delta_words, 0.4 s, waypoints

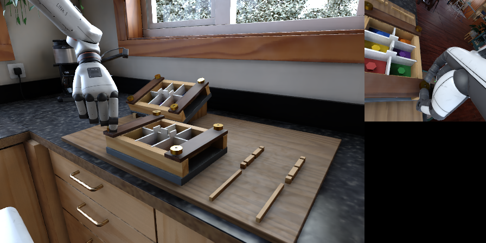R -212 246 647, 1 100 1, 41 0 -91, 7, tips 24 46 154, 25 87 157, 9 62 90, -14 59 81, -31 59 73. Base. Camera 334, -1 33 94, 100 3 0

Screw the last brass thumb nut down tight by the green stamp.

R right 1 down 1 away 2 cw 49 close 7t503522489i504479488m500501499r499502499l500501499 B500500500
